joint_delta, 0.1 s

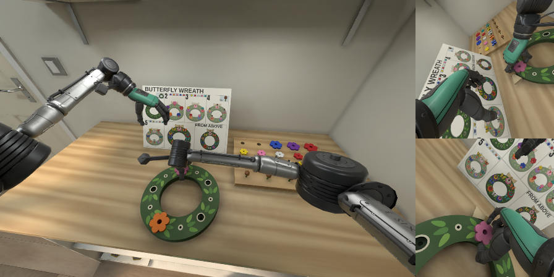R joints 78 7 -89 88 36 -76 76, 501 131 25, -1 2 -100, 98 18 0, 35, tips 15 13 110, 16 81 111, 6 45 64, -10 42 57, -22 42 51. L joints 88 37 -60 50 103 -90 -69, 620 251 177, 0 0 -100, -14 99 0, 78, tips 15 0 124, 21 -93 125, 4 -93 125, -12 -93 122, -27 -91 108. Torso joints 239. Base. Head 3 32. Camera 147 5 482, 78 4 -63, 5 -100 -1

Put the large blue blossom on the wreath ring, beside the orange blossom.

R508505510509509490493499t500500501i500500500m500500506r500499504l500498504 L500500500500500500500501t500500500i500500500m500500500r500500500l499497498 B500500500
